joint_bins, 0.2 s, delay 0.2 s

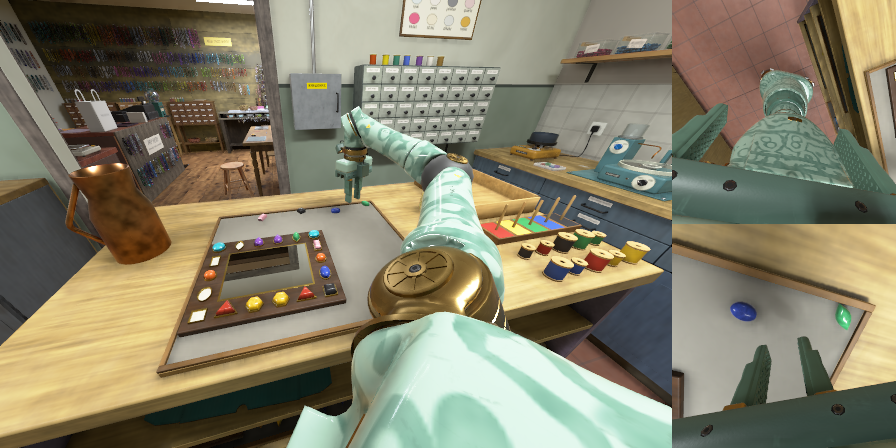R joints 66 97 -48 69 -138 129 -49, 289 -706 1129, 0 0 -100, -42 -91 -1, 29. L joints 148 23 -92 87 -95 141 -162, 337 90 1392, 0 0 -100, 0 -100 0, 110. Torso joints 368. Base. Head -68 32. Camera 90 -83 1427, 33 -79 -52, -92 -38 0

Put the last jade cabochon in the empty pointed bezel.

132 116 142 102 98 136 93 67 128 128 128 128 128 128 128 255 128 128 128 128 128 128
